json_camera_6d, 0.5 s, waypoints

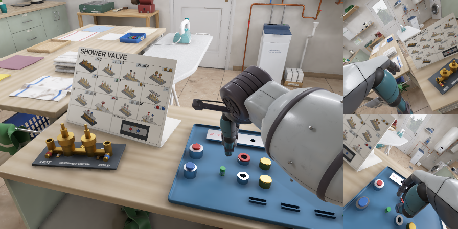R 161 86 718, 2 85 52, 24 -51 83, 22, tips 21 37 153, 33 79 154, 9 80 155. L -560 -127 677, 1 86 51, -22 50 -84, 119, tips 21 14 152, 30 -130 154, 6 -130 154. Camera 547, -1 -86 -51
{"right": {"position": [0.161, 0.086, 0.718], "rotation": [-0.971, -0.104, 0.213, 0.236, -0.510, 0.827], "gripper": 0.022, "thumb": [0.021, 0.037, 0.153], "index": [0.033, 0.079, 0.154], "middle": [0.009, 0.080, 0.155]}, "left": {"position": [-0.560, -0.127, 0.677], "rotation": [0.976, 0.103, -0.193, -0.218, 0.502, -0.837], "gripper": 0.119, "thumb": [0.021, 0.014, 0.152], "index": [0.030, -0.130, 0.154], "middle": [0.006, -0.130, 0.154]}}

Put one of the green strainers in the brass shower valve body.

{"right": {"position": [0.148, 0.091, 0.709], "rotation": [-0.973, -0.105, 0.207, 0.231, -0.501, 0.834], "gripper": 0.022, "thumb": [0.021, 0.036, 0.153], "index": [0.033, 0.078, 0.154], "middle": [0.009, 0.080, 0.155]}, "left": {"position": [-0.560, -0.127, 0.677], "rotation": [0.976, 0.104, -0.192, -0.218, 0.503, -0.837], "gripper": 0.119, "thumb": [0.021, 0.014, 0.152], "index": [0.030, -0.130, 0.154], "middle": [0.006, -0.130, 0.154]}}
